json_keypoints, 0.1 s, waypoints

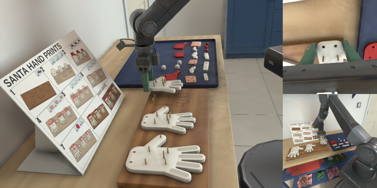R 661 -67 58, 0 0 -100, -43 -90 0, 61. Base. Camera 837 841 497, -14 -88 -46, -97 21 -10
{"arm": {"points": [660.6, -66.4, 178.2, 677.7, -30.1, 58.1, 643.4, -103.2, 58.2]}, "base": [0.0, 0.0, 0.000]}

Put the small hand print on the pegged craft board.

{"arm": {"points": [654.6, -14.4, 174.5, 670.1, 20.0, 54.4, 638.9, -49.3, 54.6]}, "base": [0.0, -0.3, 0.000]}
